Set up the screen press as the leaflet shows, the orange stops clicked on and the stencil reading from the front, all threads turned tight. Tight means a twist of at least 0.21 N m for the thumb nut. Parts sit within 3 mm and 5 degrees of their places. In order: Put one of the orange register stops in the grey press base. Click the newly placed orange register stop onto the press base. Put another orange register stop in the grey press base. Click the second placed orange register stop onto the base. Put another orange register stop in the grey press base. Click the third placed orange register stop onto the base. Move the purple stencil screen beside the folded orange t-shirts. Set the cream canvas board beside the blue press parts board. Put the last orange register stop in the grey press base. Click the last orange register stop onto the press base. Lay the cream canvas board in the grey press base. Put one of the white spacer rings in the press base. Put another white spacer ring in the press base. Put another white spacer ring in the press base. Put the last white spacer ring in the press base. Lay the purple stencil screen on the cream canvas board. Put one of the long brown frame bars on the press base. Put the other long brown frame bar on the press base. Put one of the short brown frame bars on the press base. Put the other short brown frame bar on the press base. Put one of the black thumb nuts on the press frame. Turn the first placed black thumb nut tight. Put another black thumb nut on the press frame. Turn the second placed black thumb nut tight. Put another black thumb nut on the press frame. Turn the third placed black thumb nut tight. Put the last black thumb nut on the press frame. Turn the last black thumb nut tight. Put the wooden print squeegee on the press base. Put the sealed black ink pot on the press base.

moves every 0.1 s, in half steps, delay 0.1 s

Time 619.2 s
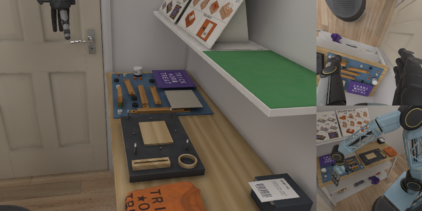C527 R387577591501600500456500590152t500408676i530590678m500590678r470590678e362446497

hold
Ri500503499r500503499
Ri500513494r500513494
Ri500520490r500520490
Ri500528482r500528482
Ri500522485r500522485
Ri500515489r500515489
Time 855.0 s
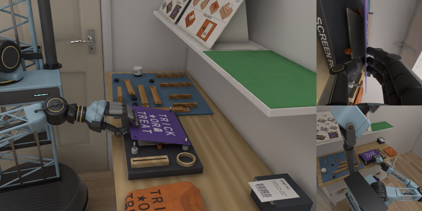C527 R480633476597520514519402505000t500481674i530499676m500500676r470501675e312629411

R504488500505500501500e508498498
R504488500t500528485m500486493e506500499
R504490500e504502500
R504490500501500497500e504506502
R503488501e503506501
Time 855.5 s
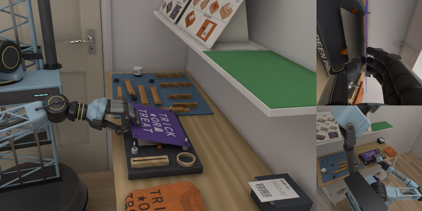C527 R482631475597520515520402502000t500481674i530499676m500500676r470501675e313628411

R504488502501500497500e504504500
R504488502501500497500e505506501
R504490502501500497500
R505490501501500497500
R504490500
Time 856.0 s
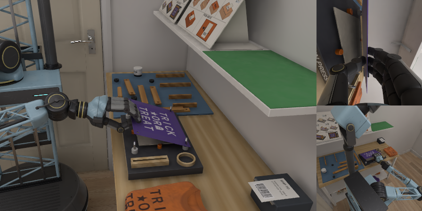C527 R482628476597518515518402501000t500481674i530499676m500500676r470501675e314629411

R504490500
R503490501501500497500
R500490500
R500490500501500497500
R500490500
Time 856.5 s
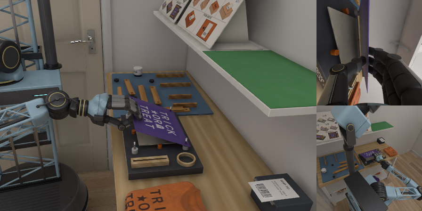C527 R483625476597517515517401501000t500481674i530499676m500500676r470502675e315629410

R500490500501500497500
R500490500
R498490501
R500492500501500497500
R500492500
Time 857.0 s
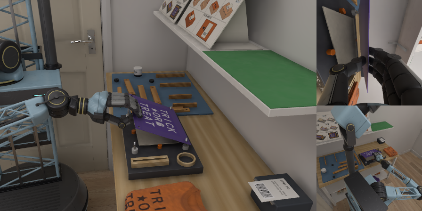C527 R483623476598516515516401501000t500481674i530499676m500500676r470502675e315629410

R500492500t500528485i500491496m500486493
hold
hold
R500496500
R500492500
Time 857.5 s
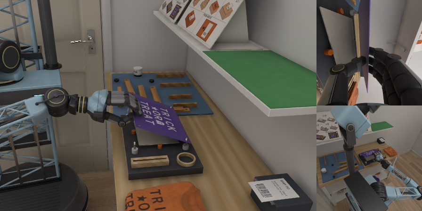C527 R483621476598515515515401501000t500481674i530500676m500500676r470502675e315629410

R500492500
R497496499
hold
R495502499e493508504
R495508499500500500500e493506504
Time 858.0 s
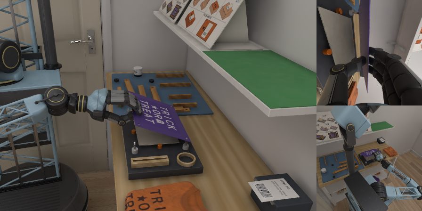C527 R483620476598515515515401501000t500481674i530500676m500500677r470502675e315628410

R493514500499500503500e492504502
R493518500e491496501
R493520500499500503500e493488500
R493522500500500504500e493492500
R493522500499500505500e493506504
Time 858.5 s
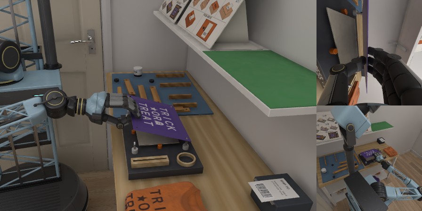C527 R481624476598516515516401501000t500481674i530500676m500500676r470501675e313628411

R493522500499500505500e495504503
R495522499500500507500e495494499
R495522499500500507500e495488496
R495522499499500505500e496488498
R495518499499500505500e500494500
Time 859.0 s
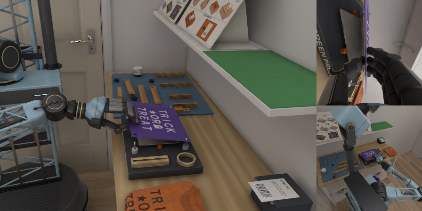C527 R480630475597521515521402502000t500481674i530499676m500500676r470501675e312629411

R496512498499500505500e500500500
R497506499500500504500e502498499
Re502494499
hold
hold
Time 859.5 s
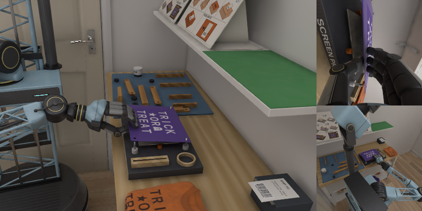C527 R480633475596524515523403502000t500481674i530499676m500500676r470501675e312630411

R497500499
R497504499499500503500
R497508499499500505500
R499510498500502507500e506486494
R499508498500502507500e505496497
R499506498500500507500e505496497
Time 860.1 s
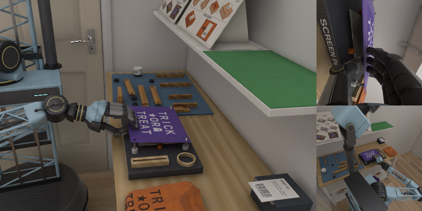C527 R480635475596526514526403503000t500481674i530500676m500500676r470501675e312629411

R500506500498500508500e509490495
R500506500497500511500
R503506501498500515500
R503506501497500518500
R503506501496500521500t500529484m500487494
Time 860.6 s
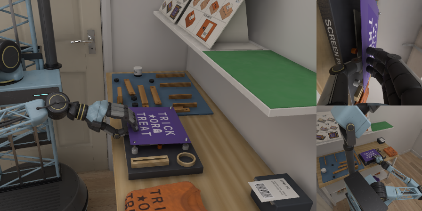C527 R480637475593533514533406504000t500480674i530499676m500500676r470501675e315624409

R500502500496500516500
hold
hold
R500500500500500500500t500524488i500492496m500489495r500493496
Rt500510496i500497499m500496498r500497499
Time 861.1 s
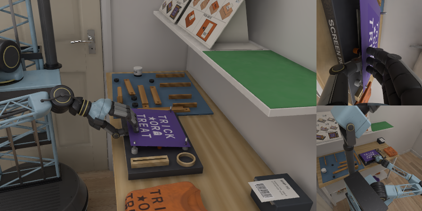C527 R480638475590542513542409506000t500480675i530500676m500500676r470501675e320612406

Rt500499500i500501500m500501500r500501500
R501500502
Rt500500499i500501500m500501500r500501500
Rt500501499i500502500m500501500r500502500
Rt500499499i500503500m500503500r500503500
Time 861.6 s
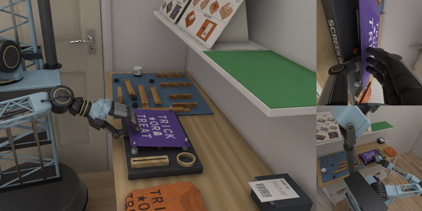C527 R481638475590542513542409506001t500477675i530501676m500501676r470502675e320613406

Rt500497499i500505500m500505500r500505500
Rm500505500
Ri500502500m500503500
R500500500499500503500t500498500m500501500r500501500
R497506499495496512500t500499500e515464494
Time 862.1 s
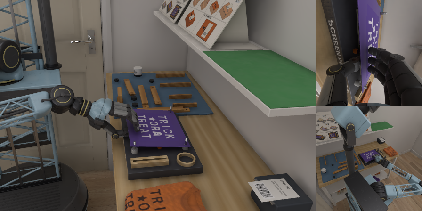C527 R481638475590542513542409506009t500474674i530505676m500506676r470507675e320613406

R495512499493492523500e522426487
R489512497494494525500t500501500e521418488
R484506496495498519500e509428492
R481504495498500513500e503432498
R480502498500500512500e500432500
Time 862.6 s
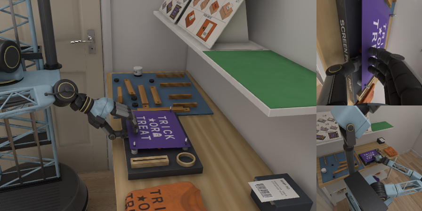C527 R478640475581556514555417512009t500474674i530505676m500506676r470507675e324598404

R479502496499498510500e491446501
R477500497e483464503
R472498496499500503500e475474505
R469494495i500501501r500501501e469480507
R478494494t500499501i500503501m500502501r500503501e478488506
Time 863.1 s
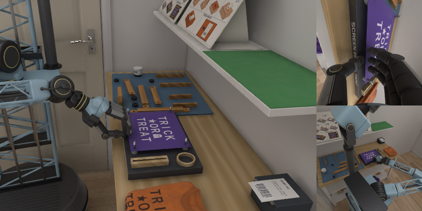C527 R472641474577562514560421512008t500475674i530505676m500506676r470507675e320586404

Ri500507501m500507501r500509502
Rt500500501i500511501m500511501r500510502
Rt500501501i500510501m500510501
R498498501t500502501
R500490500r500502501e500490500
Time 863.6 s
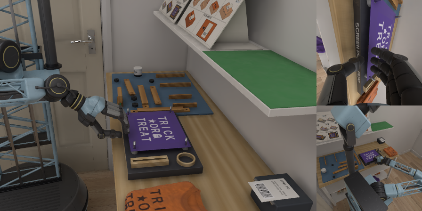C527 R469640473577562514561422513018t500474675i530515678m500515677r470516677e317584405

R500478500t500503500e500478500
R500472500t500503500i500501500e500472500
R500478500t500503500e500478500
Rt500503500
hold
